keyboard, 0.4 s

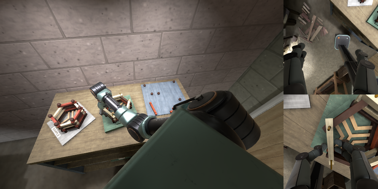R -239 690 413, 0 100 0, 62 0 78, 18, tips 0 -18 145, 12 17 147, -12 17 147. L -480 242 -95, 0 100 0, 71 0 71, 126, tips 0 75 145, 12 -74 147, -12 -74 147. Base. Head -45 50. Camera 1683, 0 77 64, 100 0 0

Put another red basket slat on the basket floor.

R> r28 z3 thumb 0 -1 0 index 0 1 0 middle 0 1 0
